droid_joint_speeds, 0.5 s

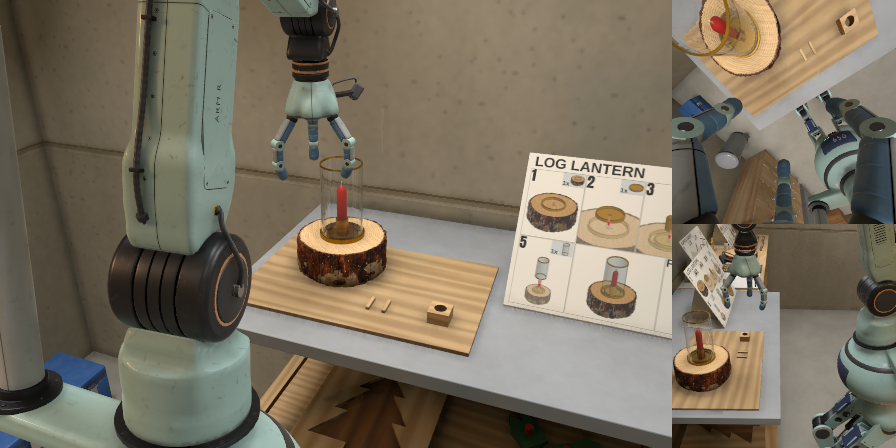R joints -6 2 107 -1 62 161, 401 40 295, 0 0 -100, -91 -42 0, 104, tips 0 -60 146, 52 30 147, -52 30 147. Torso joints 266. Base. Camera -477 -376 642, 83 36 -43, 39 -92 -2

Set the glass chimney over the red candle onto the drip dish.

[0.00, -0.02, -0.02, 0.00, 0.04, 0.00, 0.26, 0.000, 0.000, 0.000, 0.000, 0.000, 0.000, 0.000, 0.000, 0.000, 0.000, 0.000, 0.000, 0.000]
